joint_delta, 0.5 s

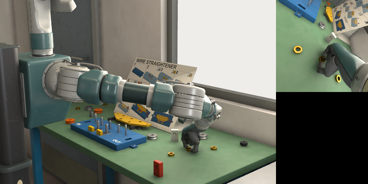R joints 78 56 -98 83 119 -47 -60, 559 -210 -4, -1 0 -100, 34 94 0, 11, tips 17 28 106, 18 64 108, 6 44 74, -10 40 66, -22 39 59. Torso joints 665. Base. Camera -621 -1182 602, 66 71 -23, 73 -68 -2

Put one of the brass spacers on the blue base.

R506503501505498494506495t500503499i501495498m500500495r500500495l501501495
